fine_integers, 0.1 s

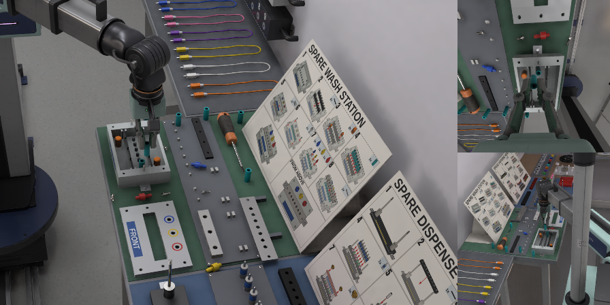R 585 425 103, 0 0 -100, 1 -100 0, 12. Base. Camera 1760 216 1137, -71 25 -66, 25 96 9
58456,42468,10267,-31406,-182,-32,1243,0,0,0

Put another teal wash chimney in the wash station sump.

56773,41211,7105,-31430,-186,33,869,14,0,0
